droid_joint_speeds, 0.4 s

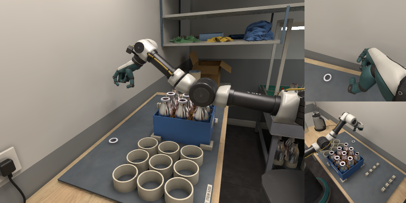R joints 94 15 40 9 -86 15, 729 -374 1165, 16 24 -96, 93 -37 6, 32, tips 15 14 109, 15 79 109, 7 43 74, -10 40 66, -22 39 60. Torso joints 273. Base. Camera 408 422 1409, 20 -91 -36, -98 -20 -5

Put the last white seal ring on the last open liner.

[-0.37, -0.26, 0.09, -0.32, 0.22, 0.52, 0.67, 0.000, 0.000, 0.000, 0.000, 0.000, 0.000, 0.000, 0.000, 0.000, 0.000, 0.000, 0.000, 0.000, 0.000, 0.000, 0.000, 0.000, 0.000, 0.000]
